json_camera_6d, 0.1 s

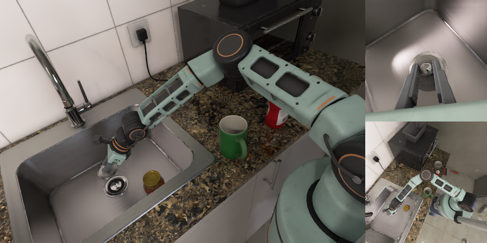R -289 174 862, -58 69 44, -23 -65 72, 21. Camera 801, -11 -72 -68
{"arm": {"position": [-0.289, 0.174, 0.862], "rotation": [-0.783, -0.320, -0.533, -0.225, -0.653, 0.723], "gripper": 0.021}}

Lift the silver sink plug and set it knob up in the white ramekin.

{"arm": {"position": [-0.291, 0.157, 0.846], "rotation": [-0.783, -0.320, -0.533, -0.226, -0.653, 0.723], "gripper": 0.000}}
